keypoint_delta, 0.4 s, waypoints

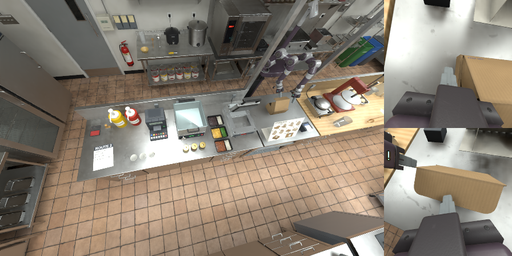R 1326 1349 1183, 42 74 -53, -79 1 -62, 0. L 1519 1382 1121, 8 88 -46, -99 0 -16, 0. Base. Camera 1540, 6 90 44, 100 -6 0

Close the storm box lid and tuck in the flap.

R500500500500500501500500501 L489493450485514533494514532 B500500500
